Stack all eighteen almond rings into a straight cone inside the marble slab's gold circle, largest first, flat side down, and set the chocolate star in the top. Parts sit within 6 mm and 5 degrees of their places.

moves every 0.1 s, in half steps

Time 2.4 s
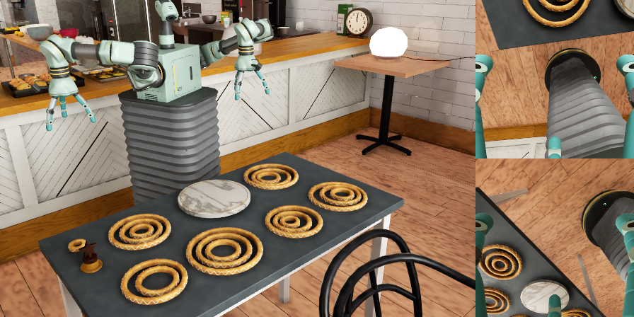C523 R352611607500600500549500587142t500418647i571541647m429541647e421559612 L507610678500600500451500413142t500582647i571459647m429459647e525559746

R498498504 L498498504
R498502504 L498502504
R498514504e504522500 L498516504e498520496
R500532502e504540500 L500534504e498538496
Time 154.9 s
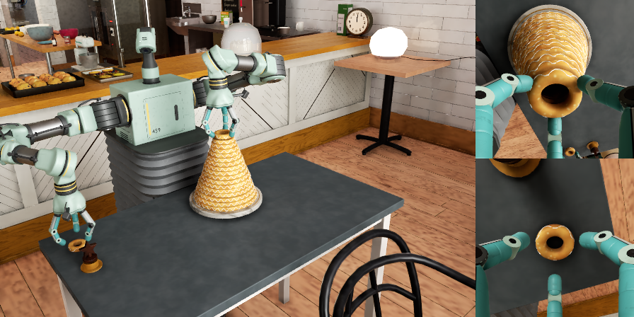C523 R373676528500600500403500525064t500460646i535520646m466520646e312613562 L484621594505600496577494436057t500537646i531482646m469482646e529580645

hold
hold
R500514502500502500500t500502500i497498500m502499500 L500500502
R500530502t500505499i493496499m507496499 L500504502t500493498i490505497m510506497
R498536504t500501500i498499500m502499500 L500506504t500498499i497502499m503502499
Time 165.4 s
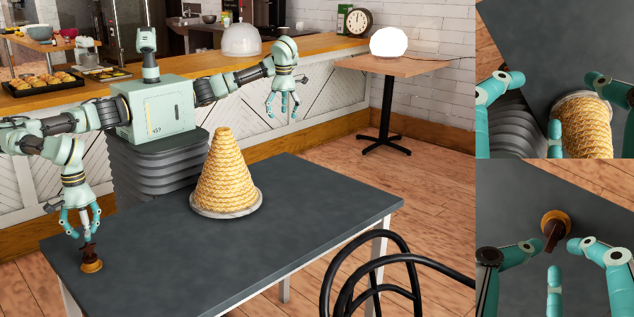C523 R390660506504600493449508586033t500476647i521512647m479512646e329603550 L540622643500600500577500436076t500546646i540477647m461477646e547586710

R502496504
R502496504
hold
hold
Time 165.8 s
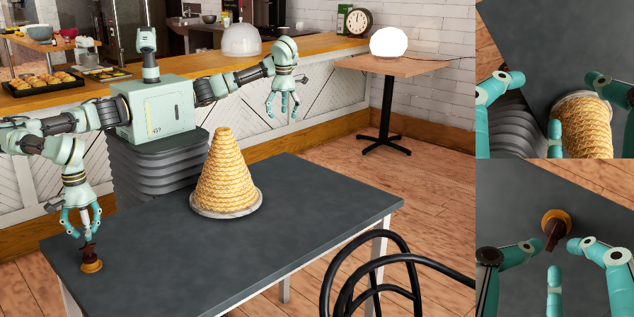C523 R391660506504600493449508586033t500476647i521512647m479512646e330603549 L540622643500600500577500436076t500546646i540477647m461477646e547586710

hold
R498498500498494500500
R498500500498488500500
R496502498500484500500
R496504498500484500500
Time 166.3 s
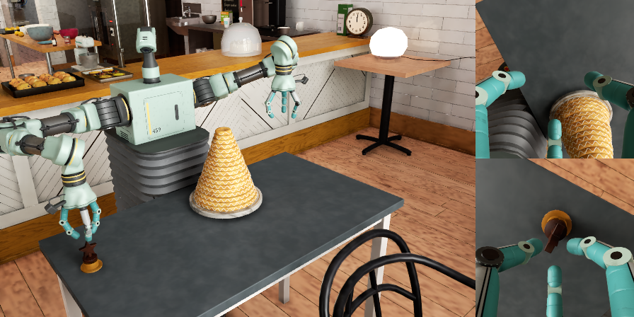C523 R390660506505600493444508583033t500476647i521512647m479512646e329603550 L540622643500600500577500436076t500546646i540477647m461477646e547586710

R498510498
R498518500
R498528502
R498538504
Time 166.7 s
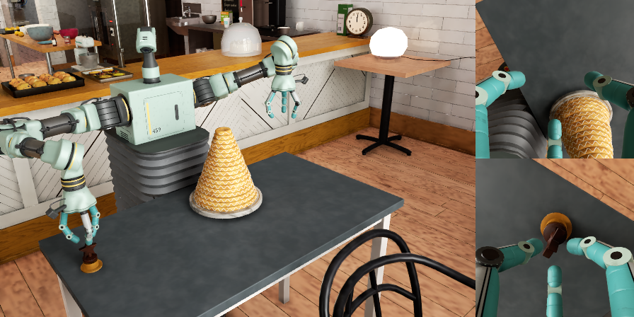C523 R390664505505600493441508580033t500476647i521512647m479512646e329604549 L540622643500600500577500436076t500546646i540477647m461477646e547586710

R500536502
R500528502t500504500i496498500m503498501
R500516502t500505500i495497500
R498508502t500505500m504498500
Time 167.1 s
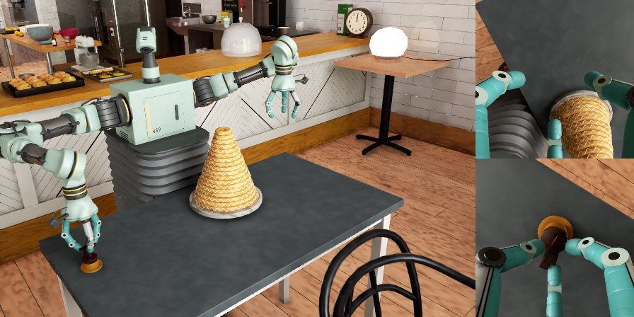C523 R390670505505600493441508580027t500479647i519511647m481511647e329607549 L540622643500600500577500436076t500546646i540477647m461477646e547586710

Rt500505500i495497500m505497500
Rt500505500i495497500m505497500
Rt500505500i495497500m505497500
Rt500500499i499499500m506497500
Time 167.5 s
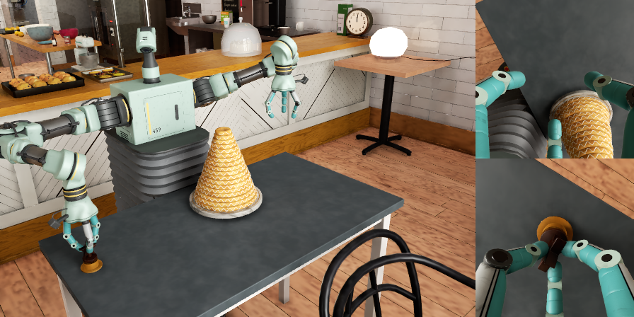C523 R390670505505600493441508580018t500483647i514509647m485509647e329607549 L540622643500600500577500436076t500546646i540477647m461477646e547586710

R500498502t500499499m506496499
Rm506496499
Rt500505499i495496498m503497498
Rt500510496i490494494m507495495
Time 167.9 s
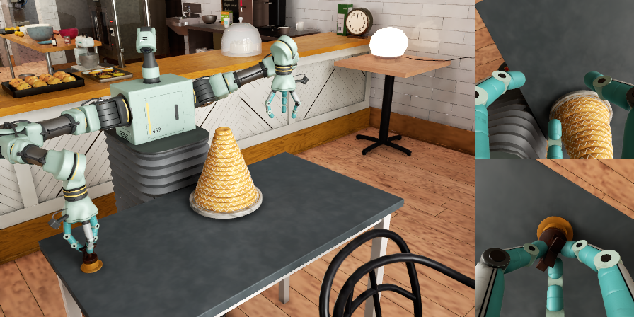C523 R390670505505600493441508580014t500482647i513508647m490507647e329607549 L540622643500600500577500436076t500546646i540477647m461477646e547586710

Rt500513494i486491492m511492492
Ri487492492m512491491
Ri490492494m510492493
Ri492492495
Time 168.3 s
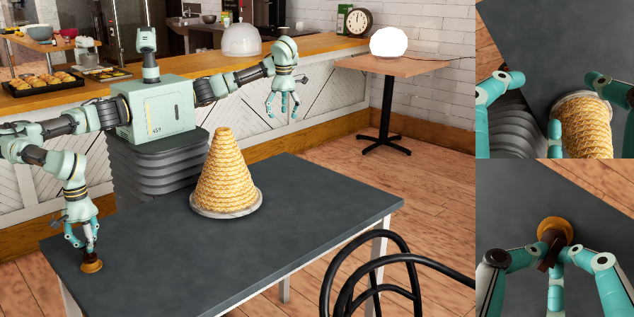C523 R390670505505600493441508580007t500484646i506507644m493506645e329607549 L540622643500600500577500436076t500546646i540477647m461477646e547586710

hold
hold
R500484502
R500470502
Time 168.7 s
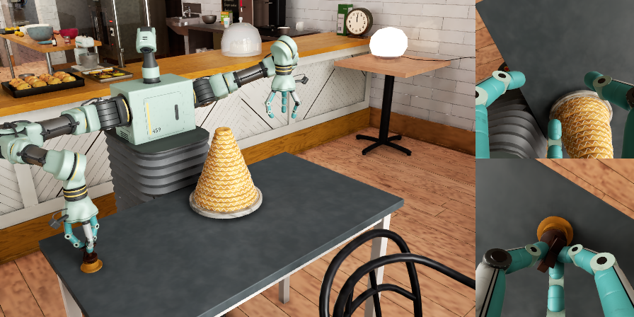C523 R390670505505600493441508580007t500484646i506506644m493506645e329607549 L540622643500600500577500436076t500546646i540477647m461477646e547586710

R500448502
R502434506
R515428519
R531428534e518468495
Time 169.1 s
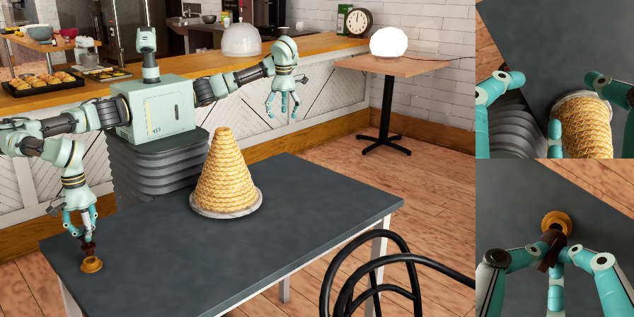C523 R391660506505600493441508580007t500484646i506506644m493506645e329603550 L540622643500600500577500436076t500546646i540477647m461477646e547586710

R552432552e525462492
R565434565
R576436577
R580438580
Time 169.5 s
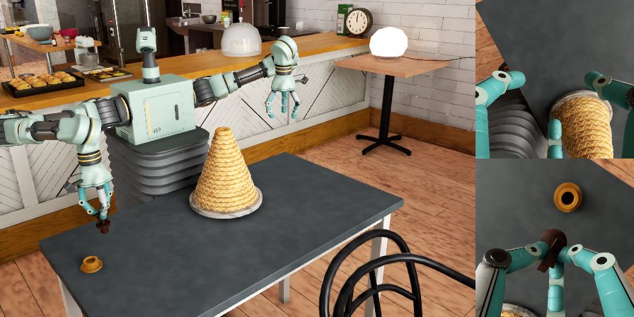C523 R402648516505600493441509580007t500484646i506506644m493506645e334597548 L540622643500600500577500436076t500546646i540477647m461477646e547586710

R582438582
R582440584
R582440584
R582440584
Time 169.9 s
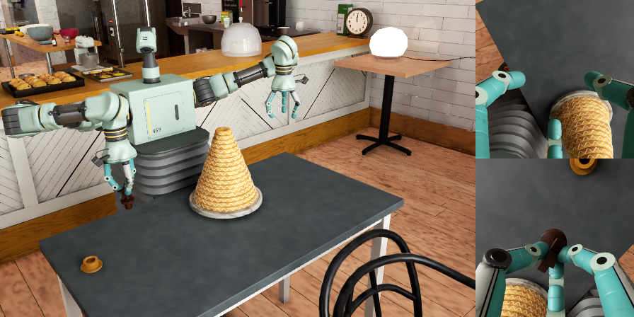C523 R417638531505600493441508580007t500484646i506506644m493506645e345590545 L540622643500600500577500436076t500546646i540477647m461477646e547586710

R580440582
R580440582
R580440582i493491494m508491494
R582440582
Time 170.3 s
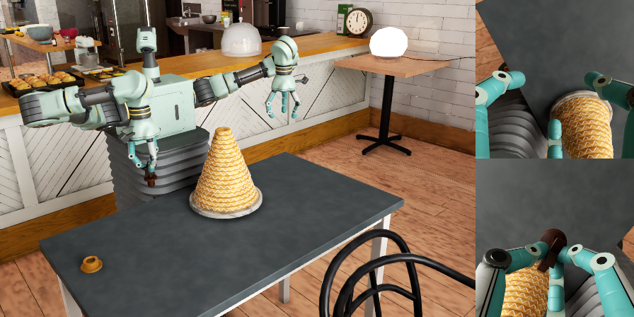C523 R432627545504600493441508580007t500484646i506506644m493506645e361581544 L540622643500600500577500436076t500546646i540477647m461477646e547586710

R582440582
R580440582
R580440582
R580440582
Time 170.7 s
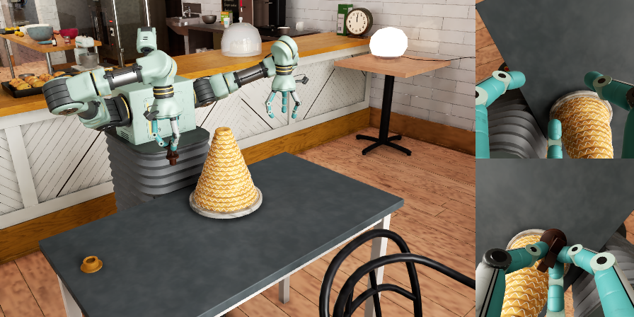C523 R447617560504600493441508580007t500484646i506506644m493506645e378572546 L540622644500600500577500436076t500546646i540477647m461477646e546586710

R580440582
R580442582
R580442582
R580444582
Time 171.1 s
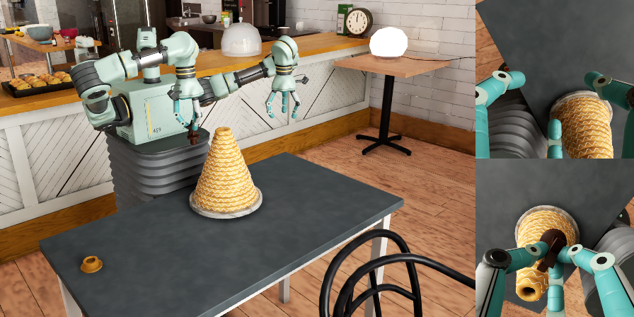C523 R463606575504600493441508580007t500484646i506506644m493506645e396564554 L540622644500600500577500436076t500546646i540477647m461477646e546586710

R580448582
R578454581
R569466571
R556474560
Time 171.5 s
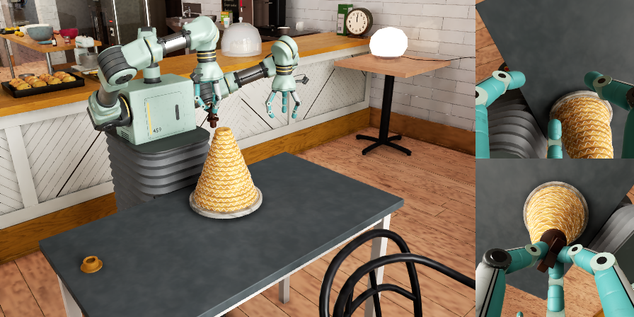C523 R478598589504600493441508580007t500484646i506506644m493506645e412557567 L540622644500600500577500436076t500546646i540477647m461477646e546586710

R539486541
R524492526
R511496513
hold
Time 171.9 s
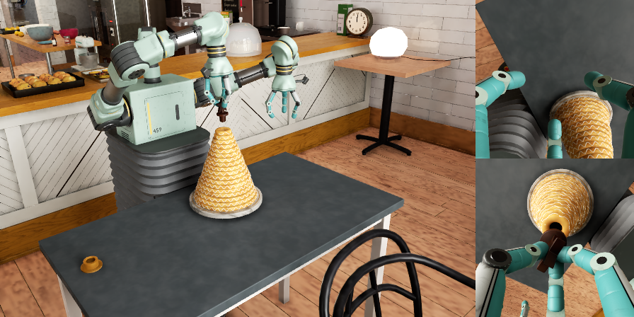C523 R484596595504600493441508580007t500484646i506506644m493506645e419556572 L540622644500600500577500436076t500546646i540477647m461477646e546586710

hold
hold
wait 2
R494498500
R492498499
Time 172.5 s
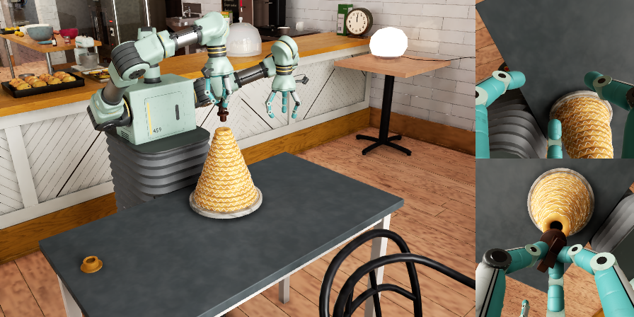C523 R484596595505600493441508580007t500484646i506506644m493506645e419556572 L540622644500600500577500436076t500546646i540477647m461477646e546586710

hold
hold
hold
R496508500
R496518498t500512495i493491494m507492495
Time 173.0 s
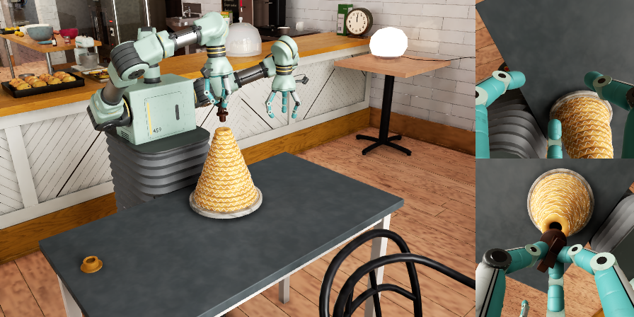C523 R484597595505600493441508580007t500484646i506506644m493506645e418556572 L540622644500600500577500436076t500546646i540477647m461477646e546586710

R496530498
R498536498
R498540500
R496538500
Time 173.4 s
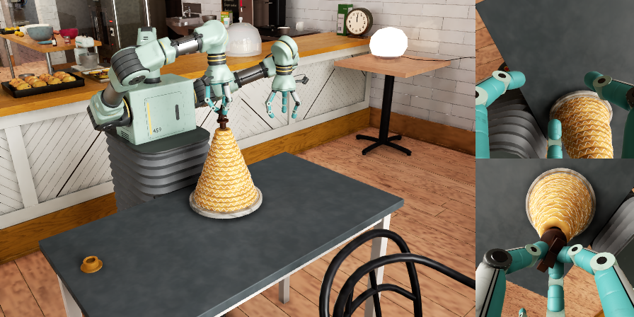C523 R484603595505600493441508580007t500484647i506506644m493506645e419560569 L540622644500600500577500436076t500546646i540477647m461477646e546586710

R496532500
R496524500t500509496i495493496m505493496
R496516500t500503499i498497499m502498499
Rt500499500i501500500m499500500
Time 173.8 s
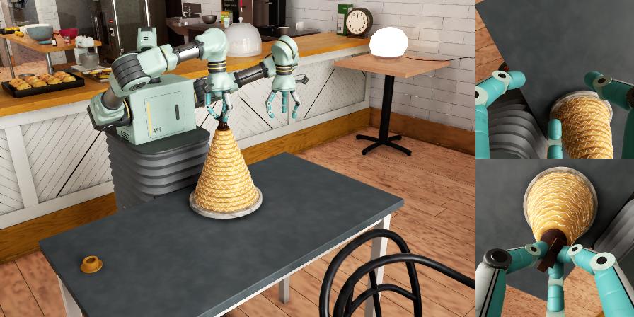C523 R484609594505600493441508580008t500483647i506506645m493506645e420563566 L540622644500600500577500436076t500546646i540477647m461477646e546586710

Rt500498500i502501500m498501500
Rt500497500i503502500m497501500
Rt500496500i504502500m496502500
Rt500491499i512505501m488506500
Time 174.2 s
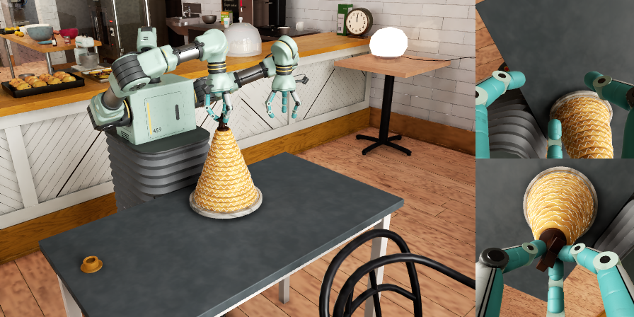C523 R484609595505600493441508580015t500479647i509508645m490508645e420563566 L540622644500600500577500436076t500546646i540477647m461477646e546586710

R496488500t500494499i512505501m488505501
R496474500t500497500i510504502
R496452500
R494436500
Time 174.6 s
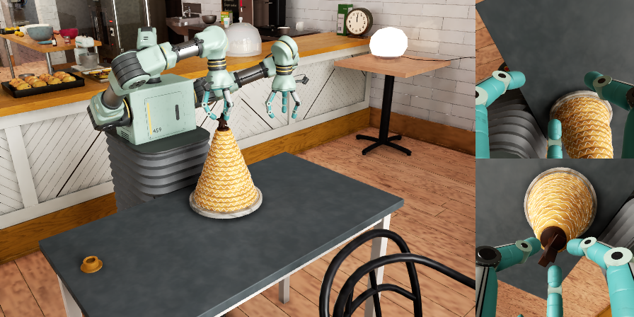C523 R484605594505600493441508580035t500473647i521513646m479513646e419561568 L540622644500600500577500436076t500546646i540477647m461477646e546586710

R481436493
R465444485i501500500
R442460470
R425472459
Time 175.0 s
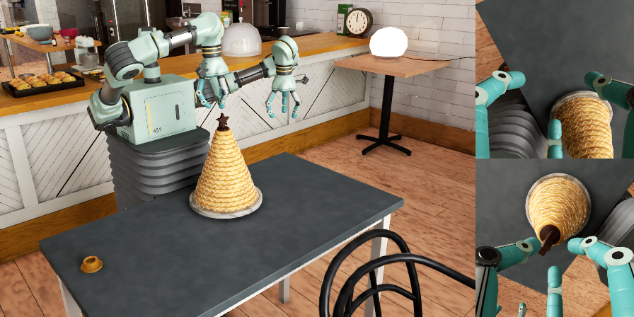C523 R479595592505600493441508580036t500473647i522513647m478513646e413555569 L540622644500600500577500436076t500546646i540477647m461477646e546586710

R410482450
R404488449
R408492452
R423496461
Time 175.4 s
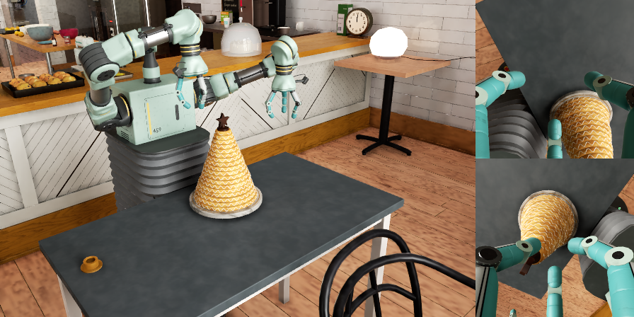C523 R463593583505600493441508580036t500473647i522513647m478513646e397554562 L540622643500600500577500436076t500546646i540477647m461477646e547586710

R446498474
R465498485
R481498491
R490496497
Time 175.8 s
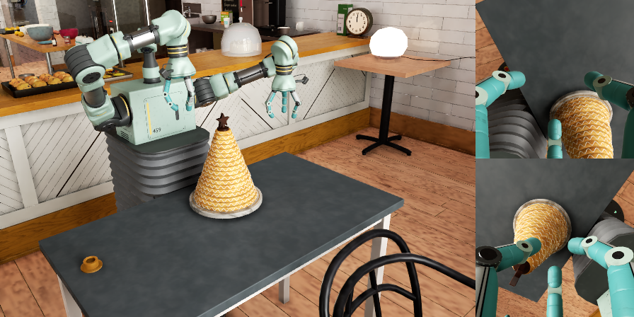C523 R455593579505600493441508580036t500473647i522513647m478513646e390555559 L540622644500600500577500436076t500546646i540477647m461477646e547586710

hold
hold
hold
hold
